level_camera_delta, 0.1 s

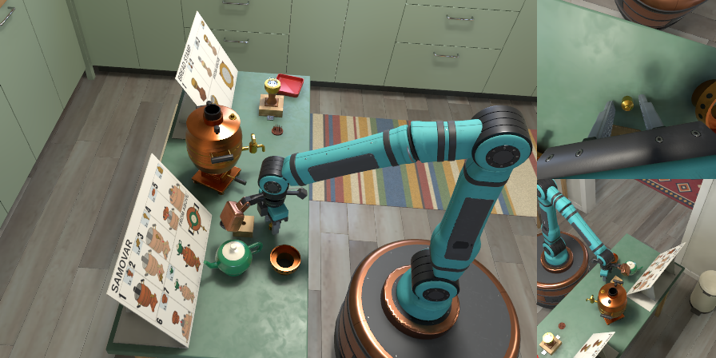R 55 1178 852, 1 100 0, 40 0 -92, 42. Base. Camera 1194, 3 75 66, 100 -4 0

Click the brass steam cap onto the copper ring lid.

R500500499500500500460 B500500500
